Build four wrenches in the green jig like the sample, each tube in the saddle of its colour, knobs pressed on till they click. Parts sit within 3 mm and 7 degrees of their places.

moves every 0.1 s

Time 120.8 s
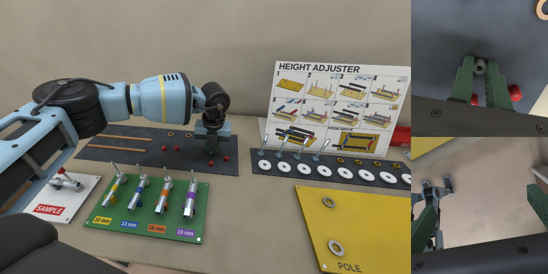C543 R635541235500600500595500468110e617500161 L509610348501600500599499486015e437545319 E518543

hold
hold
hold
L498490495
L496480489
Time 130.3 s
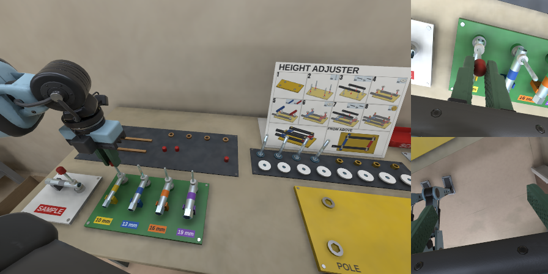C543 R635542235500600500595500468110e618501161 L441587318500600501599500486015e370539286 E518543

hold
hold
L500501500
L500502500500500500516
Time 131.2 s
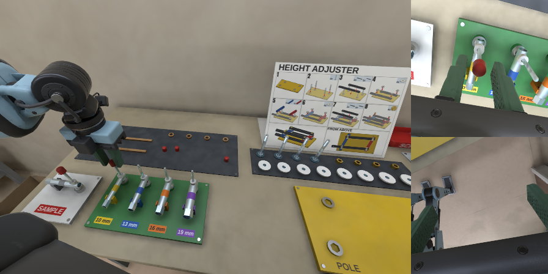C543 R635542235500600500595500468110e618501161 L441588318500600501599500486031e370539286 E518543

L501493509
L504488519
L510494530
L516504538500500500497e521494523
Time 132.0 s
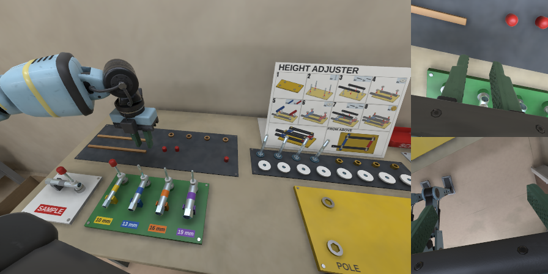C543 R635542235500600500595500468110e618500161 L454594341500600500599500486028e387538303 E518543

L526527527
L523524524
L516519517
L509513509
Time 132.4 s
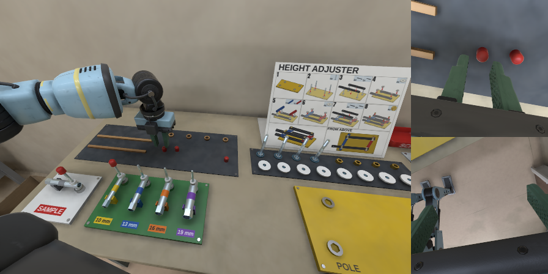C543 R635542235500600500595500468110e617500161 L464605352500600500599500486028e398542310 E518543

L504506504
L501502501
hold
hold
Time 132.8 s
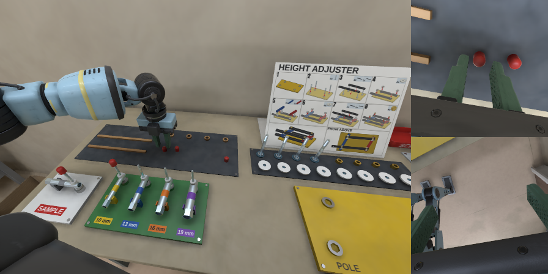C543 R635542235500600500595500468110e618501161 L465606352501600501599500486028e400543311 E518543

L500507500
L500514500
L500514500
L500509500
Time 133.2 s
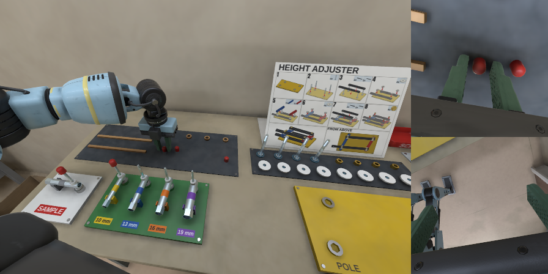C543 R635542235500600500595500468110e618501161 L465610352501600501599500486028e400544311 E518543

L500505500
hold
hold
L500500500500500500473
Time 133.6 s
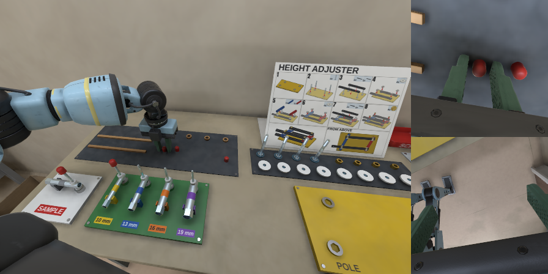C543 R635542235500600500595500468110e618501161 L465611353501600501599500486027e400545311 E518543

hold
hold
hold
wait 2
L499490497
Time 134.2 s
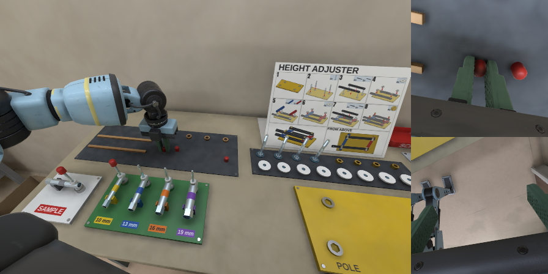C543 R635542235500600500595500468110e618501161 L465611353501600501599500486014e400545311 E518543

L499480492e493488496
L497473479
L495470468
L493468463
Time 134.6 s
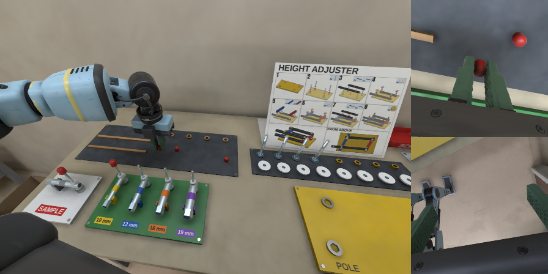C543 R635542235500600500595500468110e618501161 L464601344501600501599500486014e394540308 E518543

L493468462
L493469462
L494470462
L494477463e487488488
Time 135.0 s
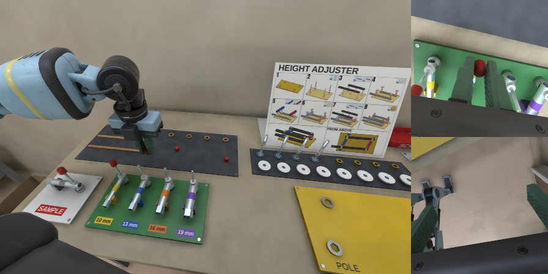C543 R635542235500600500595500468110e618501161 L461587327501600501599499486014e386536302 E518543

L494486465e488492489
L496496475
L498504487
L499505495
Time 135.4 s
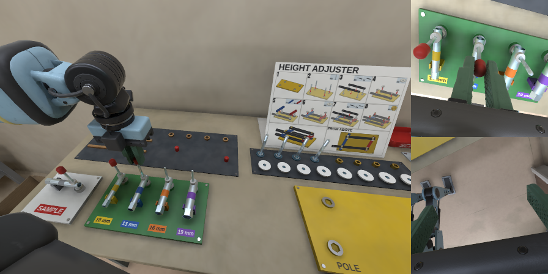C543 R635542235500600500595500468110e618500161 L459584316501600501599499486014e383534299 E518543

hold
hold
L500502500
L500503500
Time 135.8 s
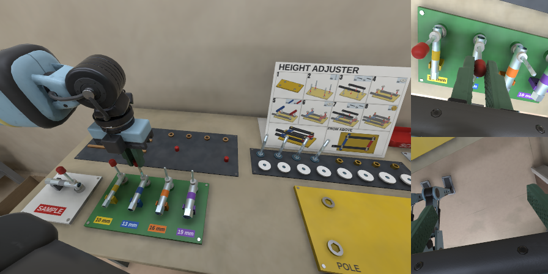C543 R635542235500600500595500468110e617500161 L458585316501600500599499486014e382534299 E518543

L500504500
L500506500
L500507500
L500508500
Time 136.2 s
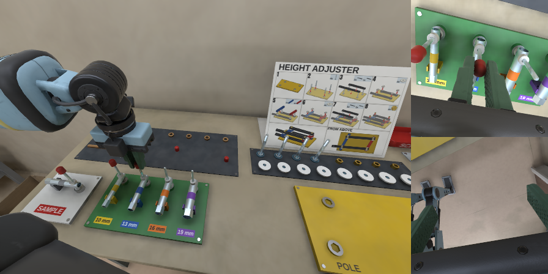C543 R635542235500600500595500468110e617500161 L458587316501600501599499486014e382535299 E518543

L500508500
L500509500
hold
hold
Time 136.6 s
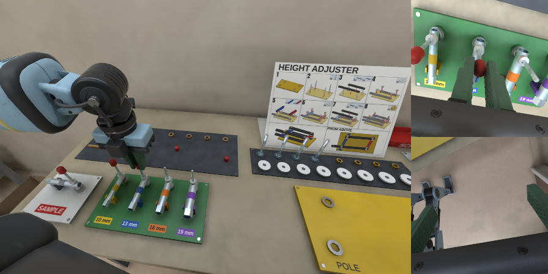C543 R635542235500600500595500468110e617500161 L459588316501600501599499486014e382536299 E518543

hold
L500503500
L500498500
L500497500
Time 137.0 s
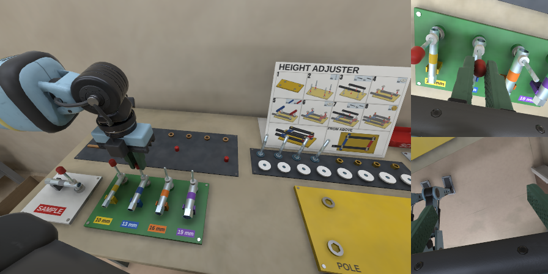C543 R635542235500600500595500468110e618500160 L459587316501600500599499486014e383535299 E518543

hold
hold
hold
L500501500
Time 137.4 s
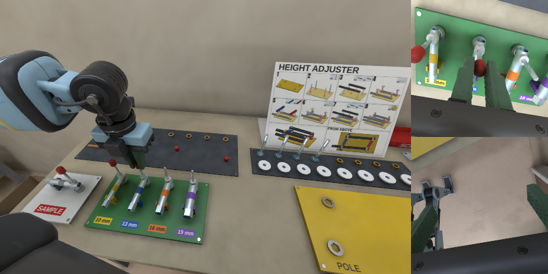C543 R635542235500600500595500468110e617500161 L459587316501600501599499486014e382535299 E518543

L500502500500500500516
L500502500
hold
hold
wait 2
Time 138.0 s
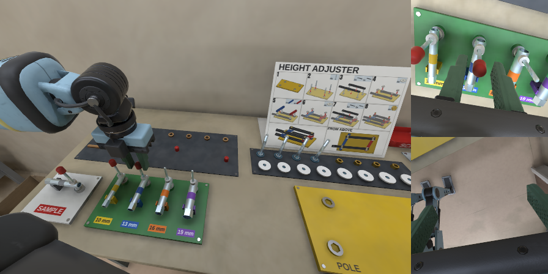C543 R635542235500600500595500468110e617500161 L459588316501600501599499486030e382536299 E518543

L501493508
L503488518
L508493530
L513504539500500500497e520497515
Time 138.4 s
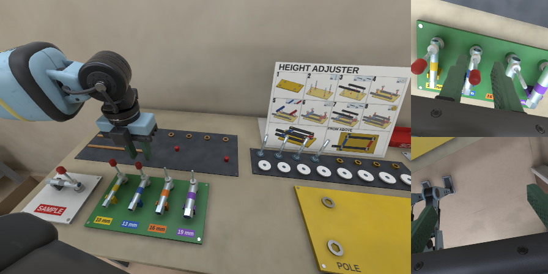C543 R635542235500600500595500468110e617500161 L460584324501600501599499486030e386535302 E518543

L517516540e524499517
L520524537
L521528535
L520528534
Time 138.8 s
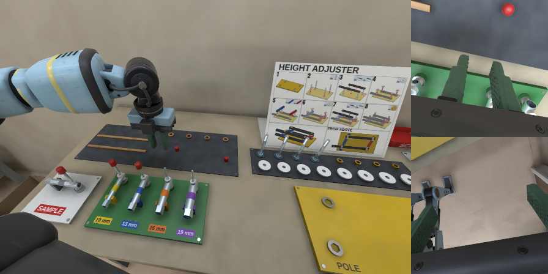C543 R635542235500600500595500468110e617500161 L468592338500600500599500486027e397537309 E518543

L519527531
L517525527
L512519518
L506513510
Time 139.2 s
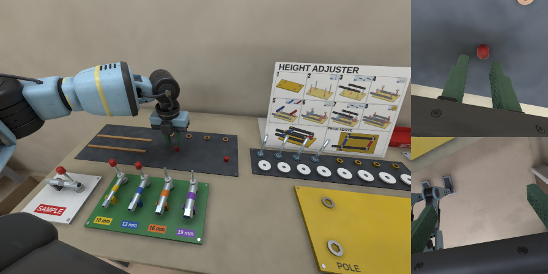C543 R635542235500600500595500468110e617500161 L476604351500600500599500486027e408541314 E518543

L502506504
L501502501
hold
hold
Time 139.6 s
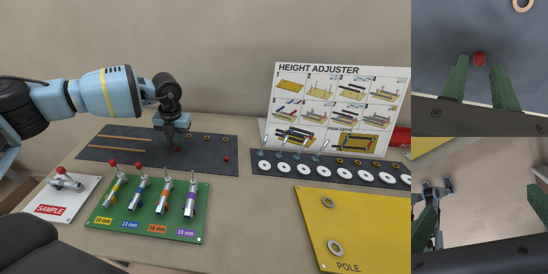C543 R635542235500600500595500468110e617500161 L477605353501600501599500486027e409542315 E518543

L500508500
L500515500
L500514500
L500508500
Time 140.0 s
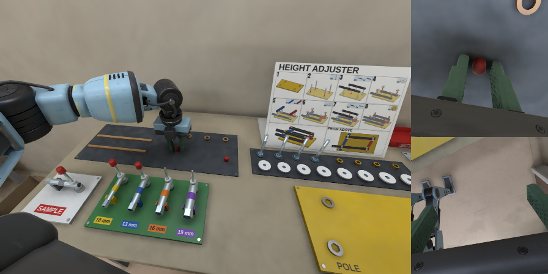C543 R635542235500600500595500468110e618500161 L477610352501600501599499486027e409544315 E518543

L500504500
hold
hold
L500500500500500500473
hold
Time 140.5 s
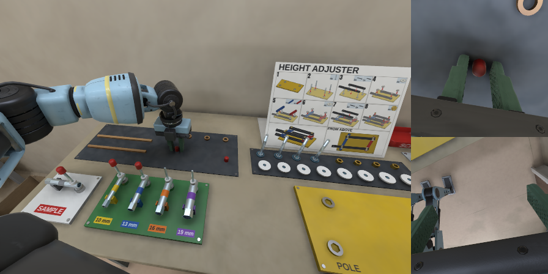C543 R635542235500600500595500468110e618500161 L477611353501600501599500486021e409545315 E518543

hold
hold
hold
hold
L500491495
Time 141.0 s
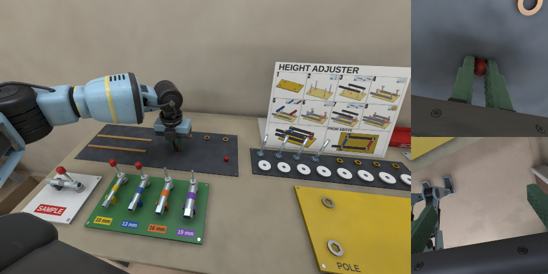C543 R635542235500600500595500468110e617500161 L477611352500600501599500486015e409545315 E518543

L500480488
L500473476e491484496
L500471466
L500470461
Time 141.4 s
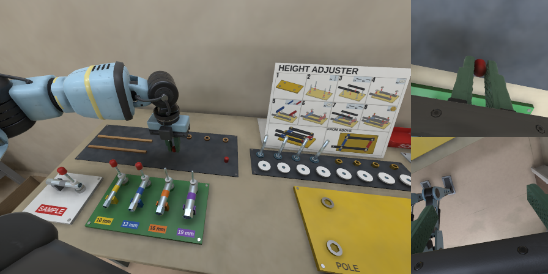C543 R635543235500600500595500468110e618501161 L477599341501600501599499486015e405540313 E518543

L500471459
L500470459
L500471460
L500476461e494487495
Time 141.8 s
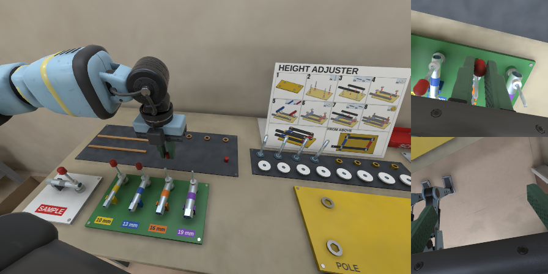C543 R635543235500600500595500468110e618501161 L477588325501600501599499486015e400534310 E518543

L500483465e496488496
L500494475
L500503487
L500505495
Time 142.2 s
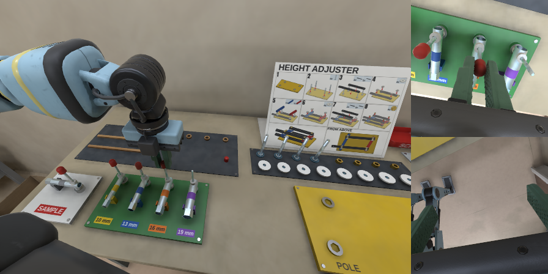C543 R635542235500600500595500468110e618500161 L476584313501600501599499486015e398531309 E518543

hold
hold
L501502500
L501503500
L500504500
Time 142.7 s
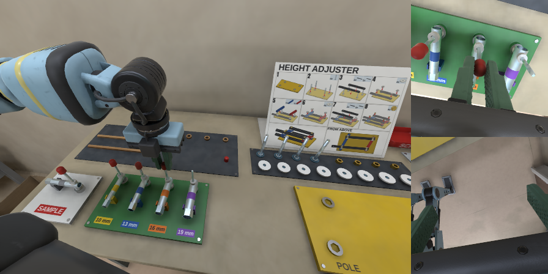C543 R635542235500600500595500468110e618501161 L477585313501600500599499486015e399532309 E518543

L500505500
L500507500
L500508500
L500508500
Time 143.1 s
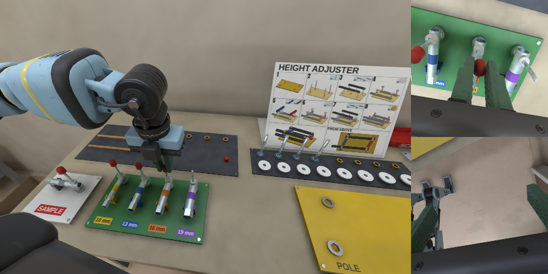C543 R635542235500600500595500468110e618501161 L477587313501600501599499486015e399533310 E518543

L500509499
L499509500
L499509500
hold
hold
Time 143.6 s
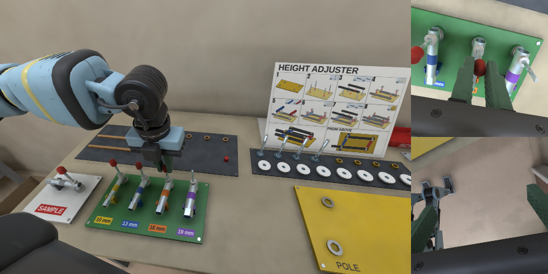C543 R635542235500600500595500468110e618501161 L477588314501600501599499486015e399533310 E518543

hold
L499503500
L499499500
L500498500
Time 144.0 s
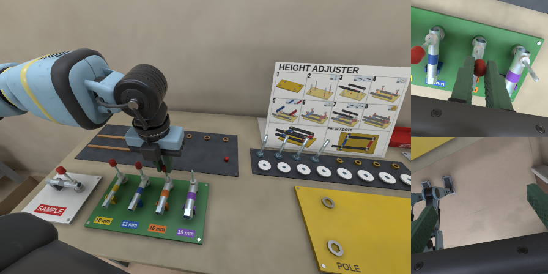C543 R635542235500600500595500468110e618501160 L477587313501600500599499486015e399533309 E518543

hold
hold
L500499500
hold
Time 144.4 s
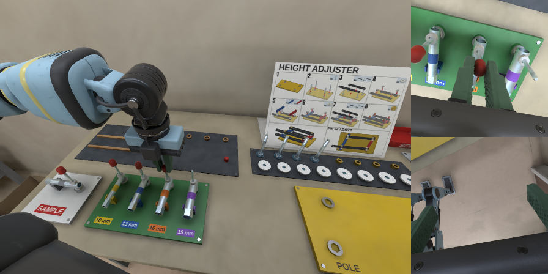C543 R635542235500600500595500468110e618501161 L477587313501600500599499486015e399533309 E518543

hold
hold
L500501500
L500502500500500500516
L500502500
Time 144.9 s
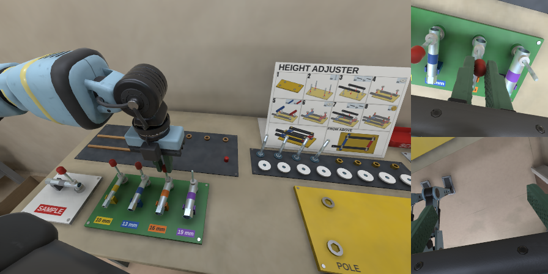C543 R635542235500600500595500468110e618500161 L477587313501600500599499486019e399533310 E518543

hold
hold
hold
hold
L501493509
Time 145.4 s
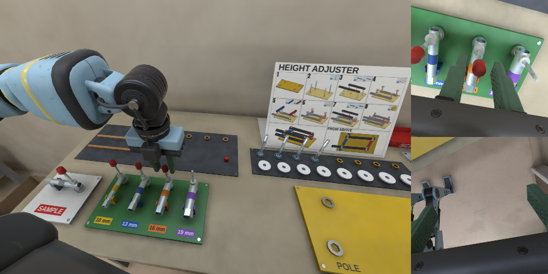C543 R635542235500600500595500468110e618500161 L477587314501600500599499486031e399533310 E518543

L504488518
L514493527e517494507
L525502532500500500497e528497512
L534511527e536503515
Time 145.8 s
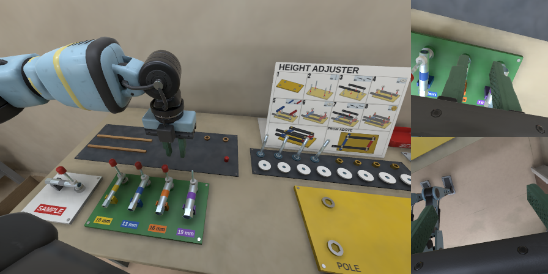C543 R635542235500600500595500468110e618501161 L485586326501600500599499486028e406532313 E518543

L540518520e541507515
L542521517e543507513
L542522516
L542522516
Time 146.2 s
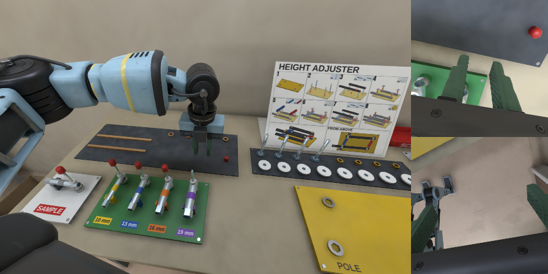C543 R635541235500600500595500468110e617500161 L503594333500600500599500486028e424535318 E518543

L542522515
L539521514
L534519513
L524515509
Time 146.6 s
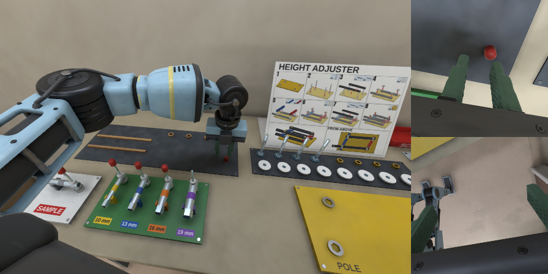C543 R635542235500600500595500468110e617500161 L519603338500600500599500486028e442540319 E518543

L513511505
L505506502
hold
L501500500
hold
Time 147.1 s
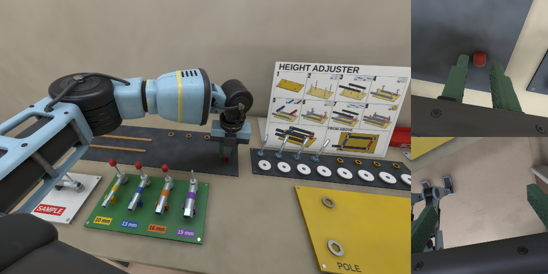C543 R635542235500600500595500468110e617500161 L521605339501600500599499486028e446542319 E518543

L500501500
L500508500
L500514500
L500513500
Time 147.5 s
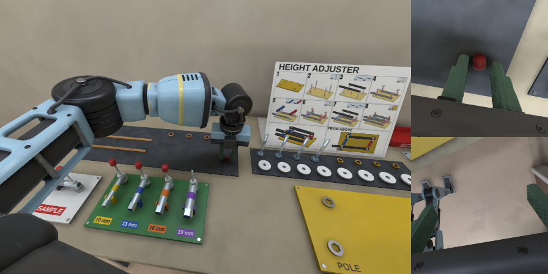C543 R635542235500600500595500468110e617500161 L521608339501600500599499486028e447544319 E518543

L500509500
hold
L500501500
L500500500500500500473
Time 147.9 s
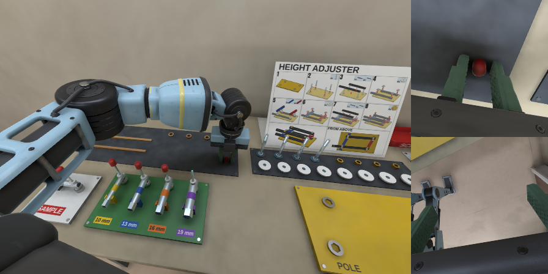C543 R635542235500600500595500468110e617500161 L521611339501600500599499486028e447545319 E518543

hold
hold
hold
hold
hold
